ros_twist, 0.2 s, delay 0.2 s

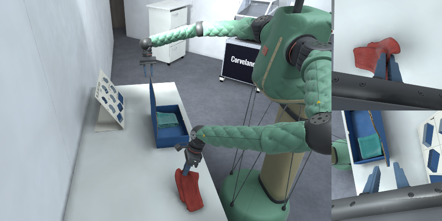R 778 -355 287, -1 47 -88, 100 1 -1, 30. L 675 382 123, 31 11 -94, -8 -99 -15, 7. Base. Camera 884 1196 1013, -12 -83 -55, -99 14 0

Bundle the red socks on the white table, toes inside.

right_twist: {linear: {x: -0.001, y: -0.002, z: 0.000}, angular: {x: 0.00, y: 0.00, z: 0.00}}
right_gripper: {position: 0.030}
left_twist: {linear: {x: -0.001, y: -0.210, z: -0.122}, angular: {x: 0.46, y: 0.24, z: -0.24}}
left_gripper: {position: 0.005}
cmd_vel: {linear: {x: 0.000, y: 0.000}, angular: {z: 0.00}}
